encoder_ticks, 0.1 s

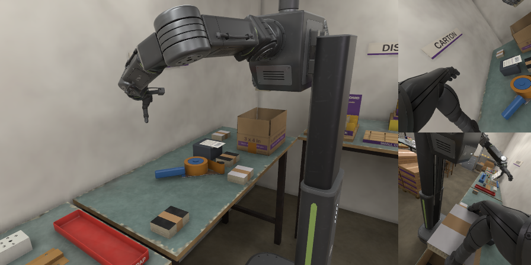R joints 27 101 -42 119 133 -80 -71, 264 -344 356, -36 -4 -93, -3 100 -3, 81, tips 13 -17 100, 17 93 102, 4 93 104, -10 93 100, -24 87 86. L joints 53 94 -73 116 138 -28 -67, 433 313 330, 22 -26 -94, -60 72 -35, 81, tips 12 29 91, 18 -107 92, 3 -108 94, -11 -108 90, -25 -103 72. Torso joints 897. Base. Camera -259 926 531, 58 -76 -30, -80 -59 -4
2360,3199,1574,3407,3558,1134,1239,81,13,-17,100,17,93,102,4,93,104,-10,93,100,-24,87,86,2655,3118,1215,3364,3618,1734,1290,81,12,29,91,18,-107,92,3,-108,94,-11,-108,90,-25,-103,72,897,0,0,2048

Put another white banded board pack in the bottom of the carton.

2316,3149,1525,3385,3493,1195,1209,81,10,-7,102,18,79,105,3,86,105,-10,86,102,-24,87,86,2655,3117,1215,3364,3618,1733,1291,81,12,28,91,18,-107,92,3,-108,93,-11,-108,90,-25,-104,72,897,0,0,2048
